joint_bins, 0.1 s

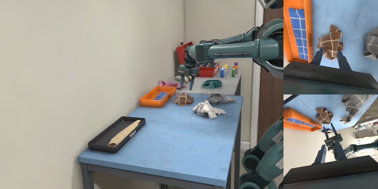R joints 82 75 -92 92 -21 59 91, 474 -263 200, 18 91 -36, -98 20 0, 30. L joints 86 -5 -95 65 79 -81 -24, 518 -87 89, 18 1 -98, -98 9 -18, 44. Torso joints 370. Base. Camera 125 1398 499, 40 -87 -28, -92 -40 -7

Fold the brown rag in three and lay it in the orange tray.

128 128 128 127 129 129 128 70 128 128 128 128 128 128 128 103 128 128 128 128
